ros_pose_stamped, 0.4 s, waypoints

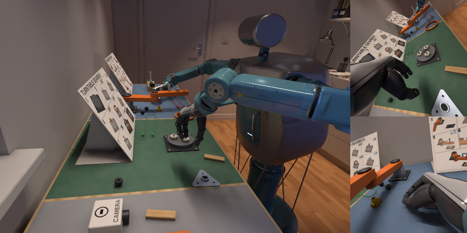R 550 -447 28, 10 81 -58, 99 -12 0, 0, tips 15 41 124, 17 53 125, 6 44 68. L 502 250 133, -1 0 -100, -50 87 0, 42, tips 15 -19 124, 24 -75 125, 6 -75 125. Base. Camera 658 799 440, -17 -91 -38, -99 17 5
right_pose: {position: {x: 0.5496, y: -0.4471, z: 0.0285}, orientation: {x: -0.665, y: -0.588, z: -0.345, w: 0.306}}
right_gripper: {position: 0.0000}
right_thumb: {thumb_x: 0.0150, thumb_y: 0.0413, thumb_z: 0.1238}
right_index: {index_x: 0.0171, index_y: 0.0531, index_z: 0.1252}
right_middle: {middle_x: 0.0063, middle_y: 0.0438, middle_z: 0.0677}
left_pose: {position: {x: 0.5022, y: 0.2503, z: 0.1329}, orientation: {x: 0.258, y: -0.966, z: -0.001, w: 0.003}}
left_gripper: {position: 0.0419}
left_thumb: {thumb_x: 0.0155, thumb_y: -0.0185, thumb_z: 0.1243}
left_index: {index_x: 0.0237, index_y: -0.0755, index_z: 0.1254}
left_middle: {middle_x: 0.0062, middle_y: -0.0754, middle_z: 0.1250}
base: {forward: 0.0000, left: 0.0000, turn_left: 0.000}

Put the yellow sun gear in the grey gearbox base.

right_pose: {position: {x: 0.5445, y: -0.3427, z: 0.0159}, orientation: {x: -0.591, y: -0.662, z: -0.305, w: 0.346}}
right_gripper: {position: 0.0254}
right_thumb: {thumb_x: 0.0149, thumb_y: 0.0178, thumb_z: 0.1240}
right_index: {index_x: 0.0153, index_y: 0.0757, index_z: 0.1253}
right_middle: {middle_x: 0.0063, middle_y: 0.0436, middle_z: 0.0743}
left_pose: {position: {x: 0.5023, y: 0.2503, z: 0.1329}, orientation: {x: 0.258, y: -0.966, z: -0.001, w: 0.003}}
left_gripper: {position: 0.0418}
left_thumb: {thumb_x: 0.0156, thumb_y: -0.0183, thumb_z: 0.1243}
left_index: {index_x: 0.0246, index_y: -0.0758, index_z: 0.1253}
left_middle: {middle_x: 0.0063, middle_y: -0.0755, middle_z: 0.1249}
base: {forward: 0.0001, left: -0.0001, turn_left: 0.000}
